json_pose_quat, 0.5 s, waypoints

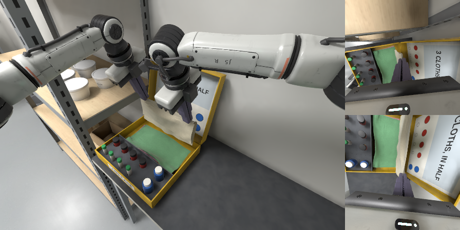R 549 -23 200, 26 -21 -94, 76 -56 33, 2. L 665 137 199, 27 -20 -94, 76 -56 33, 2. Base. Head 3 41. Camera 154 5 557, 75 4 -66, 5 -100 0
{"right": {"position": [0.549, -0.023, 0.200], "rotation": [0.153, 0.880, 0.443, 0.072], "gripper": 0.002}, "left": {"position": [0.665, 0.137, 0.199], "rotation": [0.153, 0.879, 0.446, 0.073], "gripper": 0.002}, "base": [0.000, 0.000, 0.000], "head": [0.051, 0.720]}

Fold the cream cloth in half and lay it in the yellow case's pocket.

{"right": {"position": [0.578, -0.031, 0.162], "rotation": [0.184, 0.873, 0.442, 0.094], "gripper": 0.000}, "left": {"position": [0.694, 0.129, 0.162], "rotation": [0.182, 0.872, 0.444, 0.093], "gripper": 0.001}, "head": [0.050, 0.720]}
